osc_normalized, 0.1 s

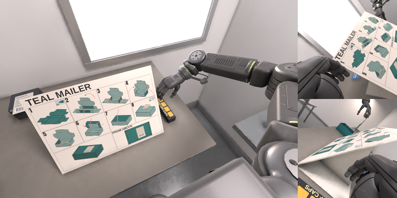R 473 -276 103, -1 28 -96, -1 96 28, 52, tips 13 9 105, 18 72 105, 3 74 105, -11 74 102, -23 76 91. L 371 293 254, 18 -19 -97, -69 68 -26, 62, tips 13 -2 105, 18 -76 105, 3 -77 105, -11 -77 102, -23 -78 91. Base. Camera 125 -31 569, 60 -27 -76, -41 -91 0

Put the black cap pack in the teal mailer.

[-0.001, -0.004, -0.087, 0.000, -0.001, 0.009, -0.30, 0.003, -0.039, 0.000, 0.000, 0.016, 0.000, 0.000, 0.000, 0.000, 0.000, 0.000, 0.000, 0.000, 0.000, 0.000, 0.000, 0.000, 0.000, 0.000, 0.000, 0.000, -0.54, 0.000, 0.000, 0.000, 0.000, 0.000, 0.000, 0.000, 0.000, 0.000, 0.000, 0.000, 0.000, 0.000, 0.000, 0.000, 0.000, 0.000, 0.000]
